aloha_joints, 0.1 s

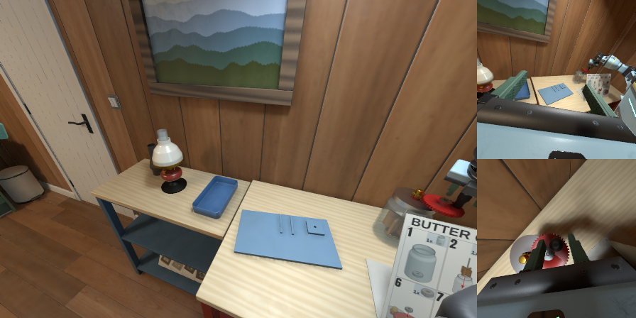R joints 91 100 -76 91 -115 79 64, 325 -761 1093, 17 -47 -86, -95 -32 -1, 44. L joints 59 59 0 130 -72 60 2, 367 202 1364, 45 -88 -14, -89 -46 2, 110. Torso joints 501. Base. Camera 123 -24 1450, 83 -23 -51, -27 -96 0
[1.026, 1.021, -0.006, 2.277, -1.261, 1.048, 0.036, 1.00, 1.590, 1.747, -1.333, 1.586, -2.005, 1.377, 1.124, 0.40, 0.501, 0.000, 0.000, 0.000]

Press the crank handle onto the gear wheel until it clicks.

[1.024, 1.022, -0.002, 2.277, -1.260, 1.048, 0.035, 1.00, 1.596, 1.757, -1.311, 1.614, -2.003, 1.411, 1.129, 0.40, 0.501, 0.000, 0.000, 0.000]
